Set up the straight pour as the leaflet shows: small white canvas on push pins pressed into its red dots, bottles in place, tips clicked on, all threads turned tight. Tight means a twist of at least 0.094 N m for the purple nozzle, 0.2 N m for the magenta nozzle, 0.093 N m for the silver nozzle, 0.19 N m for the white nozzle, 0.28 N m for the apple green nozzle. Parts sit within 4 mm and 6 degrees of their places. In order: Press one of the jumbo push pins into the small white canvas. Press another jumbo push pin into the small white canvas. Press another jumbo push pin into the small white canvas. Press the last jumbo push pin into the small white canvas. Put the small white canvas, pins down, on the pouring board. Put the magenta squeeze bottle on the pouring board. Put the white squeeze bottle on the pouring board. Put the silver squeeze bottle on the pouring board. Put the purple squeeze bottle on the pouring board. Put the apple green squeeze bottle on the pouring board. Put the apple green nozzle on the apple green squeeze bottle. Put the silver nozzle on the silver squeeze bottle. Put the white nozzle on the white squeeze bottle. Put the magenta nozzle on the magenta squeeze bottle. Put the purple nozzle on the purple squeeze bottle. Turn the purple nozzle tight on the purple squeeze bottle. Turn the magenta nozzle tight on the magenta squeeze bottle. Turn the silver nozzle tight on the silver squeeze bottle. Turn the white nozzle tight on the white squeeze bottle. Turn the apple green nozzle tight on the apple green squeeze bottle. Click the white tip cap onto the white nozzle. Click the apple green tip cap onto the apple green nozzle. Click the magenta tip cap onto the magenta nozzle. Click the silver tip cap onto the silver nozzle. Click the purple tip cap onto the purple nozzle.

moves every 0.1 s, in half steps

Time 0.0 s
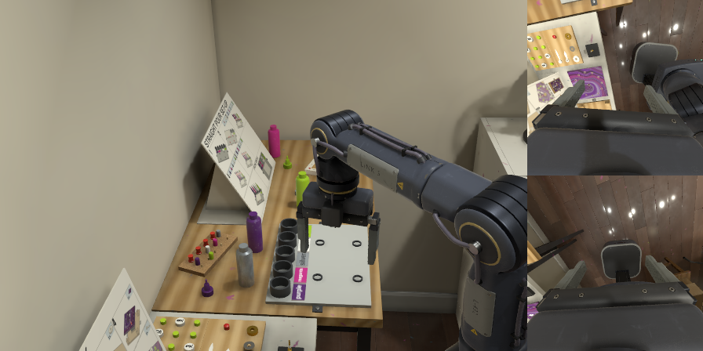C528 R648680491500600500593500463110e687612423 L521658462500600500593500463110e563601396

R501498498 L501498498
R501494498 L501494498
R501482498e500482500 L502482496e500482500
R500464496e501464498 L500464496e501464498
R500448496e501452498 L500448496e501454498
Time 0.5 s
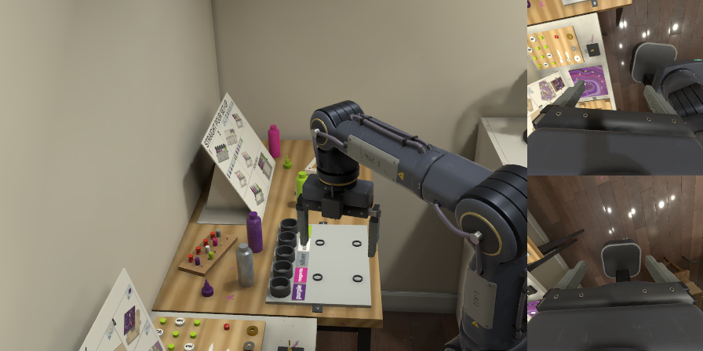C528 R648676491500600500593500463110e686609423 L521655462500600500593500463110e563598396

R502446496e499454497 L500446496e500456500
R501448498e498456499 L501448498e500456500
R501452498e500456500 L501452498e500456500
R499456497e500456500 L501456498e500456500
R501458498e500456500 L502456496e500456500
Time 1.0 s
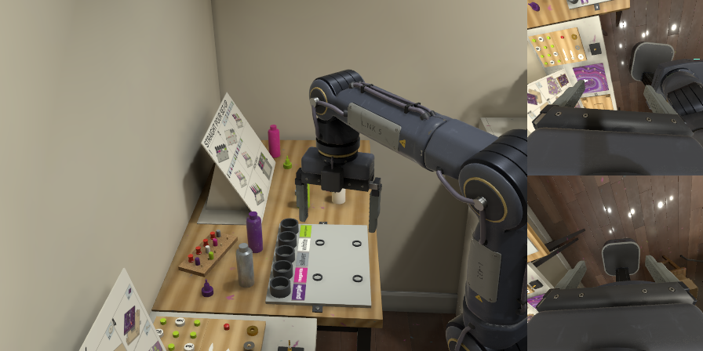C528 R648662491500600500593500462110e686597423 L521641462500600500593500463110e563586396

R502466496e502456501 L502464496e501456498
R502482496e502472501 Le501470498
L499494497
hold
L501496498
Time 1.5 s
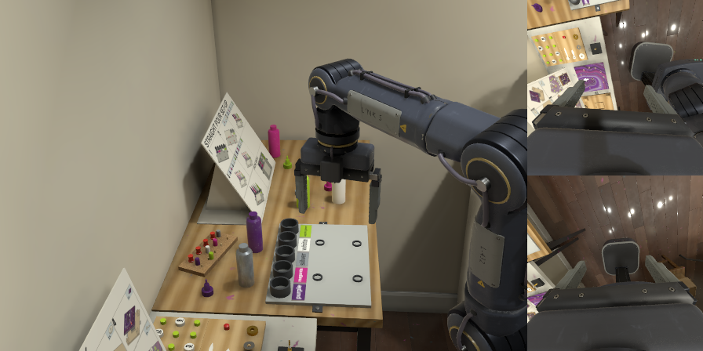C528 R648659491500600500593500462110e686591423 L521638462500600500593500463110e563580396

hold
hold
B502500502
B507499505
B513499509
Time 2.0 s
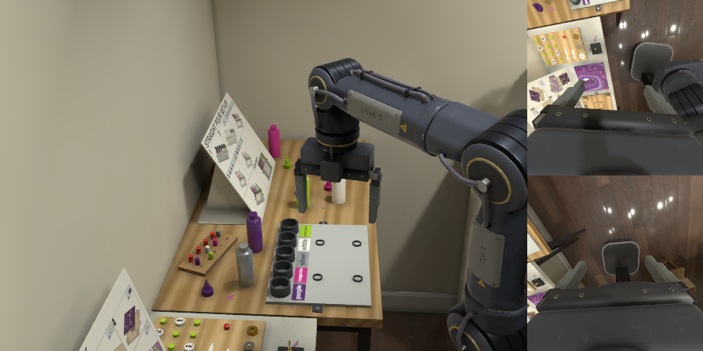C528 R648658492500600500593500463110e687591425 L521637463500600500593500464110e563580397

B519498514
B525498518
B532497523
B537497527
B542496531
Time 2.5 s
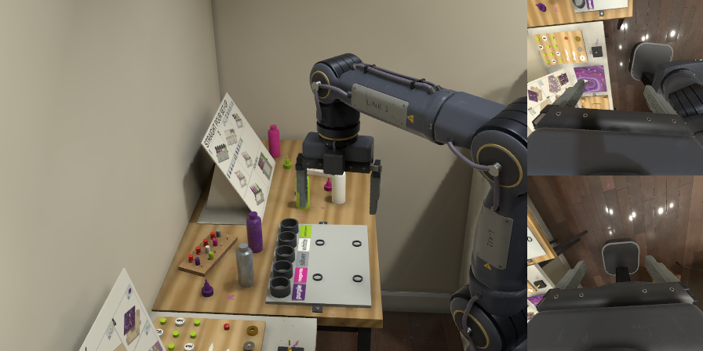C528 R646659506500600500595500470110e690591442 L522637468500600500595500470110e568580405

B547496535
B551496537
B557496541
B562496545
B565496547
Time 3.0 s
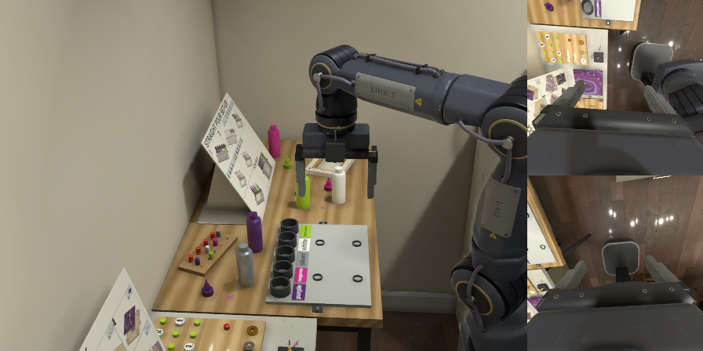C528 R639659537500600500599500485110e692591476 L522637481500600500599500485110e577580424

B567496549
B571496552
B574496554
B576495555
B577495556
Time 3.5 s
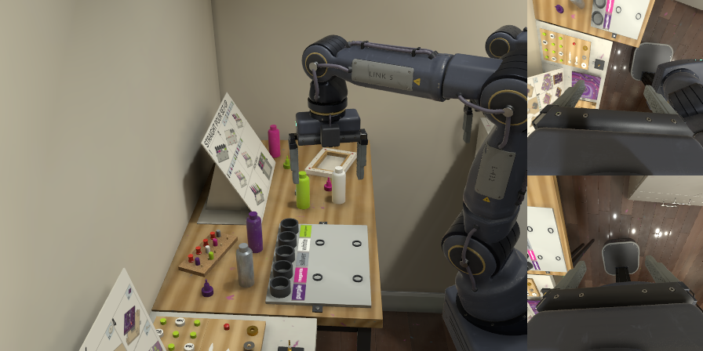C528 R624659574500600500600500504110e688591523 L520637496500600500600500504110e584580450

B577496556
B578496557
B578496557
B578496557
B576496555
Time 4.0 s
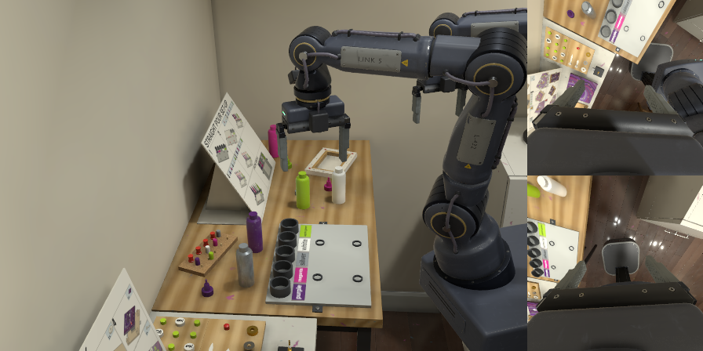C528 R603659605500600500598500522110e673591571 L515637510500600500598500522110e587580479

B576495555
B573495554
B571496552
B568496550
B564496547
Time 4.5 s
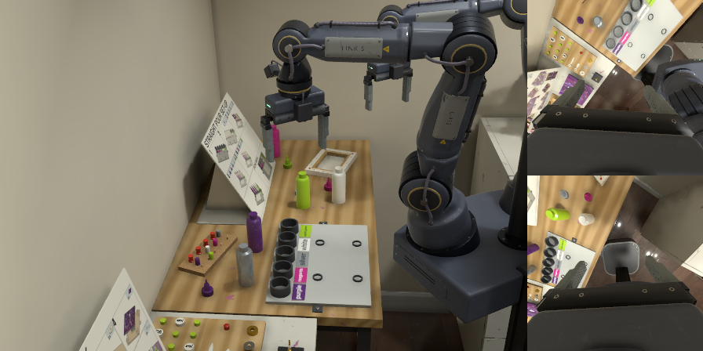C528 R573659635500600500591500541110e651591613 L506637524500600500591500542110e584580506

B562496545
B557496541
B554496539
B549496536
B543497532
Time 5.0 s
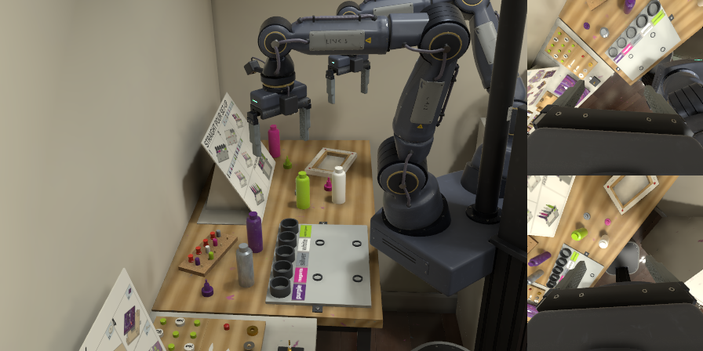C528 R549659653500600500584500554110e629591642 L499637532500600500584500554110e578580526

B537497527
B531497523
B527497519
B520498514
B514499510
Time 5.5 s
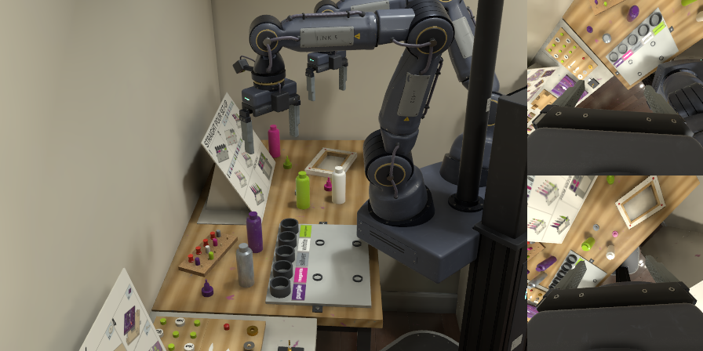C528 R537659660500600500580500560110e615591656 L495637536500600500580500560110e574580537

B508500506
hold
hold
hold
R504492500 L502492501
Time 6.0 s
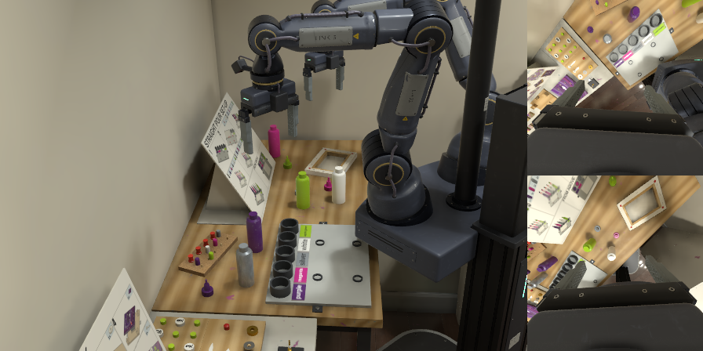C528 R535659660500600500580500560110e613591658 L494637536500600500580500561110e573580538

R508484502 L498488504
R525478504 L491496509500496500500
R548478507 L482514517500492500460
R578484512 L467544528500488500460
R600494517 L456572536500486500460
